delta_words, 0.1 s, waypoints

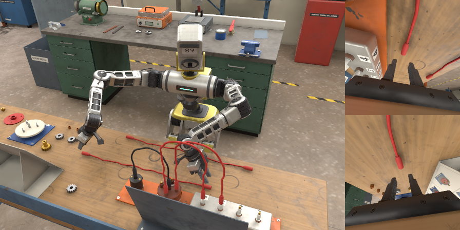R -498 998 1158, -47 87 18, -36 0 -93, 32. L 126 1000 916, 46 87 -18, 36 0 93, 32. Base. Camera 1070, -2 58 82, 100 3 0

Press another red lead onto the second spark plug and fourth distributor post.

R right 1 tipaway 0 L up 1 near 1 tipleft 1 B500500500
